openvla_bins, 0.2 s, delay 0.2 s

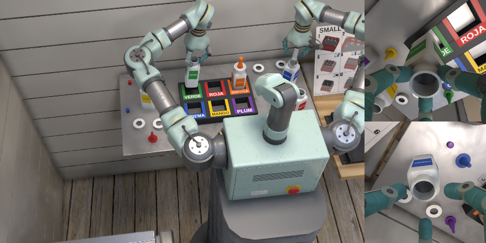R 446 -260 1796, 2 58 81, -97 19 -12, 51, tips 0 -33 146, 29 17 147, -29 17 147. L 45 -237 1744, -8 57 81, 100 6 6, 31, tips 0 24 146, 20 -13 146, -19 -11 146. Base. Camera 1497, -2 -58 -81

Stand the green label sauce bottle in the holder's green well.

128 128 128 128 128 128 92 128 128 128 128 128 128 128 128 128 128 129 129 128 128 128 28 128 128 128 128 128 128 128 128 128 128 128 128
